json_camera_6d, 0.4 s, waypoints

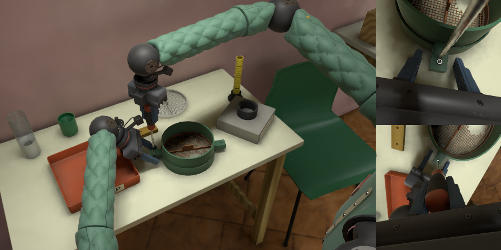R -118 -27 1106, 1 73 69, 85 36 -39, 28. L -117 101 1226, 70 42 58, 19 67 -72, 55. Camera 940, -1 -73 -68
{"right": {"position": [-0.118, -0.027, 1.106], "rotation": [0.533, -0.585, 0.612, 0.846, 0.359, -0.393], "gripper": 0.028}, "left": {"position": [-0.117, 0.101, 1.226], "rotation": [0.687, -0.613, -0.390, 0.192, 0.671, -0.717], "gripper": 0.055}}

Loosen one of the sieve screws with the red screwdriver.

{"right": {"position": [-0.119, -0.027, 1.106], "rotation": [0.533, -0.585, 0.612, 0.846, 0.359, -0.394], "gripper": 0.000}, "left": {"position": [-0.117, 0.101, 1.227], "rotation": [0.686, -0.614, -0.390, 0.191, 0.670, -0.717], "gripper": 0.015}}
